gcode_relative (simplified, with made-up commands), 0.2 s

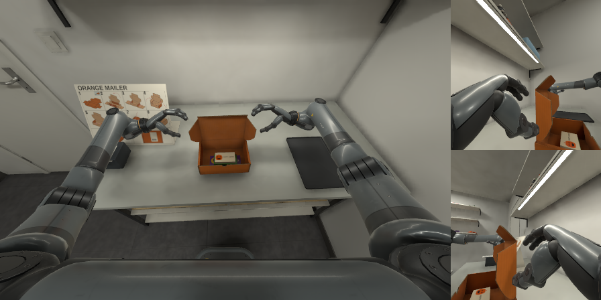R 629 -148 1000, -25 87 -43, 51 50 71, 66, tips 16 6 124, 27 88 125, 6 88 125, -16 88 121. L 605 191 997, -14 -89 -44, -56 43 -70, 63, tips 16 -7 123, 27 -87 125, 6 -87 125, -16 -87 121. Base. Head 0 52. Camera 127 0 1444, 61 0 -79, 0 -100 0

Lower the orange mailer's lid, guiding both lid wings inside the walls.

T1 G91 G1 X0.5 Y20.5 Z-4.0 A0.0 B0.0 C0.0 S65.9
T2 G91 G1 X9.4 Y-38.0 Z-4.1 A-0.4 B0.1 C-0.1 S65.8
